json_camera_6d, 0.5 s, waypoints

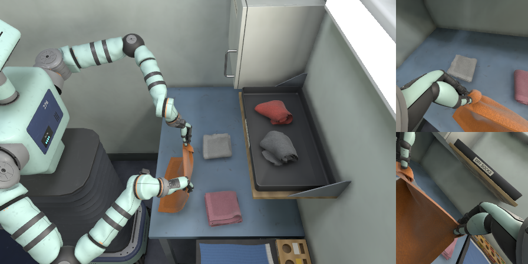R -41 209 975, 31 48 82, 91 -40 -11, 0, tips 13 34 106, 18 43 106, 3 42 107. L -47 46 1118, 8 95 31, -54 31 -79, 0, tips 15 -31 105, 18 -43 106, 3 -41 104. Base. Camera 1072, -2 -63 -77
{"right": {"position": [-0.041, 0.209, 0.975], "rotation": [-0.279, -0.781, 0.559, 0.909, -0.402, -0.108], "gripper": 0.000, "thumb": [0.013, 0.034, 0.106], "index": [0.018, 0.043, 0.106], "middle": [0.003, 0.042, 0.107]}, "left": {"position": [-0.047, 0.046, 1.118], "rotation": [0.840, 0.103, -0.533, -0.537, 0.309, -0.785], "gripper": 0.000, "thumb": [0.015, -0.031, 0.105], "index": [0.018, -0.043, 0.106], "middle": [0.003, -0.041, 0.104]}, "base": [0.000, 0.000, 0.000]}

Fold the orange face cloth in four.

{"right": {"position": [-0.007, 0.220, 0.991], "rotation": [-0.294, -0.781, 0.551, 0.905, -0.413, -0.102], "gripper": 0.000, "thumb": [0.017, 0.068, 0.090], "index": [0.015, 0.021, 0.094], "middle": [0.004, 0.030, 0.100]}, "left": {"position": [-0.014, 0.054, 1.132], "rotation": [0.829, 0.079, -0.554, -0.543, 0.355, -0.761], "gripper": 0.000, "thumb": [0.016, -0.060, 0.091], "index": [0.016, -0.024, 0.096], "middle": [0.004, -0.035, 0.100]}, "base": [0.000, 0.000, 0.000]}
